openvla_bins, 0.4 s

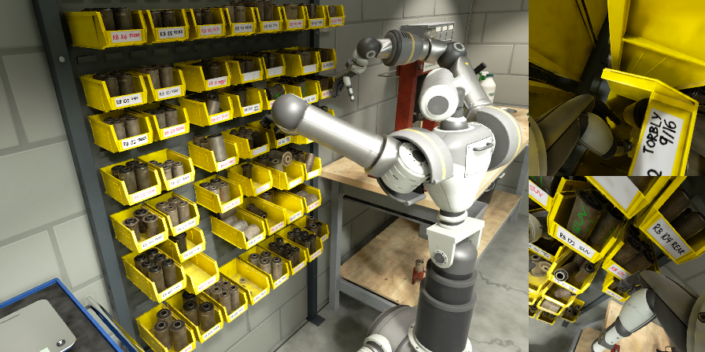R 290 -294 1403, 5 92 39, -56 -30 78, 81, tips 13 -10 103, 18 89 104, 3 90 105, -11 90 102, -24 88 86. L 1 -162 1449, -60 58 55, 23 79 -57, 16, tips 12 -19 104, 13 -59 105, 5 -37 62, -8 -33 55, -18 -33 50. Camera 1619, -5 -92 -39

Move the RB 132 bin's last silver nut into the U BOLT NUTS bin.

128 128 128 128 128 128 255 128 128 128 128 128 128 128 128 128 128 128 128 128 128 128 140 132 119 122 114 104 51 128 128 128 128 128 128 128 128 128 128 128 128 128 128 128
